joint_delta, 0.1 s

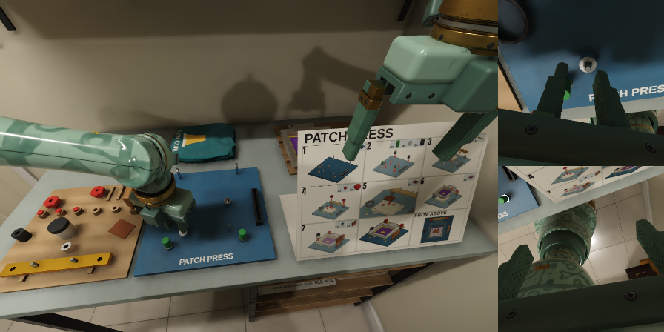R joints 141 47 -97 118 -96 120 -149, 374 -187 325, 0 0 -100, 1 -100 0, 110. L joints 113 44 -116 126 112 -84 90, 400 174 69, 0 0 -100, -25 -97 0, 28. Torso joints 272. Base. Camera 175 1 490, 71 1 -71, 2 -100 0

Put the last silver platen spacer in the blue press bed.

L523593485531508478466500 B500500500
